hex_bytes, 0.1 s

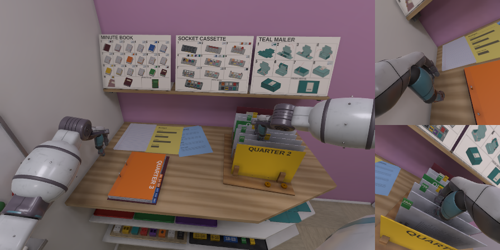R 359 519 665, 3 99 14, 20 -14 97, 0, tips 21 50 152, 33 67 154, 8 67 154. L -430 577 647, -1 100 6, 25 6 -97, 52, tips 21 -22 153, 30 -94 154, 6 -94 154. Base. Head -26 34. Camera 734, 0 56 83, 100 0 0

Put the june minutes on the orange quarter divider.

8668037B9800800800FF0800800800800800800800800800800800800800800800901800800800800800800800800800800800800800800
